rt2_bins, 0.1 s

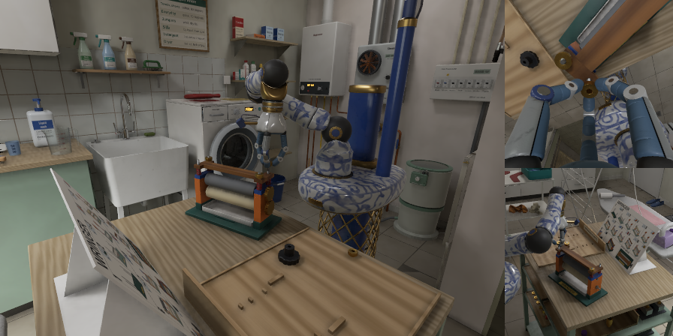R 429 -9 215, 3 -2 -100, -88 -47 -2, 19, tips 0 -17 147, 16 9 146, -15 9 146. Base. Camera 1005 517 444, -66 -69 -30, -72 69 1

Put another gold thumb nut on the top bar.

0 128 128 126 128 127 128 248 128 128 128 128 128 128 128 128 128 128 128 128
